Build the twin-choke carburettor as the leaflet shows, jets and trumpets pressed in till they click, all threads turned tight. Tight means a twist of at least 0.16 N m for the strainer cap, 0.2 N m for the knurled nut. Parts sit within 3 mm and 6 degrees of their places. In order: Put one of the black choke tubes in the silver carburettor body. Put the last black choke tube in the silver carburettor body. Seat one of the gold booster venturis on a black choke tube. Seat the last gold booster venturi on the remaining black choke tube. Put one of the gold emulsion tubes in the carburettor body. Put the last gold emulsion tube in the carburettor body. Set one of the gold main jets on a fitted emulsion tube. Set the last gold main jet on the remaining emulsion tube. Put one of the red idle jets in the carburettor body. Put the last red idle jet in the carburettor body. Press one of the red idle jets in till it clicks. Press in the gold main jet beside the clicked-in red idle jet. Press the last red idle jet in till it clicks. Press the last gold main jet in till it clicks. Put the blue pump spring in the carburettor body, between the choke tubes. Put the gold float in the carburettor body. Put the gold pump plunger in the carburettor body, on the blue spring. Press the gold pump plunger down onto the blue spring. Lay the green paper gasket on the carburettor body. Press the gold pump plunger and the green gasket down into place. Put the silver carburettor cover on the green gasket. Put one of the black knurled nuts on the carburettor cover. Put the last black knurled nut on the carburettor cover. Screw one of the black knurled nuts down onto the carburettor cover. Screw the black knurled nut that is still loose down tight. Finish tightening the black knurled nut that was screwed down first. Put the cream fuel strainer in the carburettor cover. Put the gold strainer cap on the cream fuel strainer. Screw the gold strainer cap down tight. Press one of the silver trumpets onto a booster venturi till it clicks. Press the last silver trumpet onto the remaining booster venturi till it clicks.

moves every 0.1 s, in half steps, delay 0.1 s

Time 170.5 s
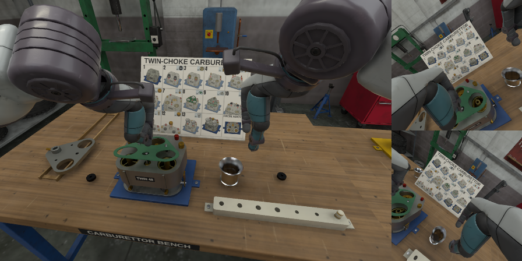C536 R531559327500600500502500600023t521528653i522588655m508554593e614531223 L471569331499600501487501401000t531445601i525438654m508446593e353533300

L488514489
L495514493499500499500
L497512497
L500510500
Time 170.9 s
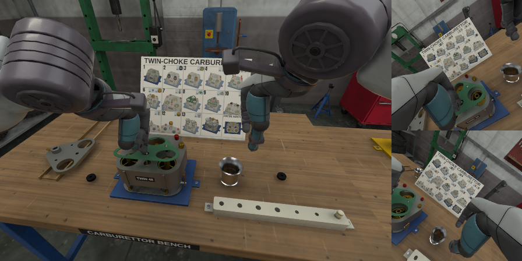C536 R531559327500600500502500600023t521528653i522588655m508554593e614531223 L469572329500600499487499401000t530445600i526440654m508446593e350535299

L500508500
L500508500
Li500501500
hold
hold
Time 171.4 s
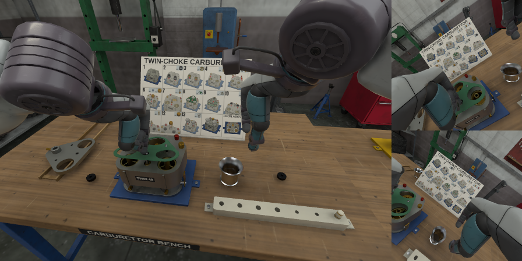C536 R531559327500600500502500600023t521528653i522588655m508554593e614531223 L468573329500600500487500401000t530445600i526440654m508446593e350536299

L500508497
L500508494
L498508493
hold
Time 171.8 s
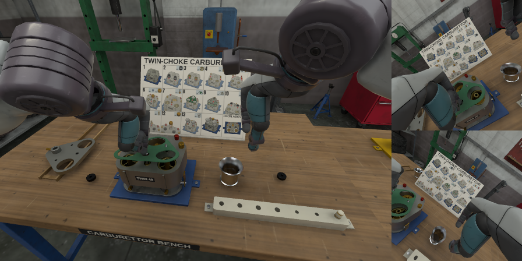C536 R531559327500600500502500600023t521528653i522588655m508554593e614531223 L468573328500600500487500401000t530446600i526440654m508446593e350536299

L498508493
L498510493
hold
hold
